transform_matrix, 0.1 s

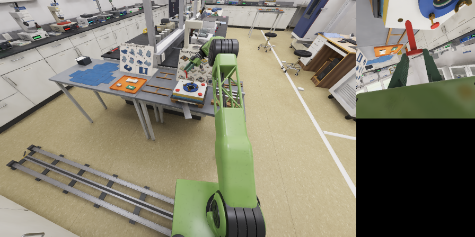R 1010 230 203, -46 68 -57, -86 -50 11, 34. Base. Head 5 49. Camera 18 202 704, 66 6 -75, 9 -100 0
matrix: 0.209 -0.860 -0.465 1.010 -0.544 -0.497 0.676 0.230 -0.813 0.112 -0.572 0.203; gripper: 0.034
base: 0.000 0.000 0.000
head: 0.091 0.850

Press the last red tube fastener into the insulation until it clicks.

matrix: 0.254 -0.845 -0.471 1.007 -0.446 -0.534 0.718 0.258 -0.858 0.027 -0.512 0.193; gripper: 0.024
